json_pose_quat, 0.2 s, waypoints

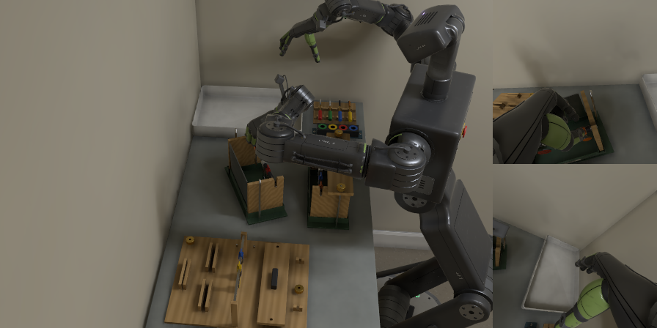R 470 -249 329, 0 0 -100, 100 1 0, 96, tips 15 -12 123, 21 106 124, 4 106 125, -13 107 122, -28 104 102. L 519 -3 152, 26 -21 -94, -67 -74 -2, 5, tips 15 -32 124, 15 -62 125, 7 -44 74, -10 -40 66, -21 -39 59. Base. Camera -61 1376 1390, 30 -68 -67, -92 -40 -1
{"right": {"position": [0.470, -0.249, 0.329], "rotation": [0.001, -0.704, -0.710, 0.001], "gripper": 0.096, "thumb": [0.015, -0.012, 0.123], "index": [0.021, 0.106, 0.124], "middle": [0.004, 0.106, 0.125], "ring": [-0.013, 0.107, 0.122], "little": [-0.028, 0.104, 0.102]}, "left": {"position": [0.519, -0.003, 0.152], "rotation": [0.053, 0.919, -0.356, 0.163], "gripper": 0.005, "thumb": [0.015, -0.032, 0.124], "index": [0.015, -0.062, 0.125], "middle": [0.007, -0.044, 0.074], "ring": [-0.010, -0.040, 0.066], "little": [-0.021, -0.039, 0.059]}, "base": [0.000, 0.000, 0.000]}

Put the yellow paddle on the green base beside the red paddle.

{"left": {"position": [0.509, 0.030, 0.171], "rotation": [0.048, 0.914, -0.373, 0.150], "gripper": 0.006, "ring": [-0.010, -0.040, 0.065], "little": [-0.021, -0.039, 0.060]}}
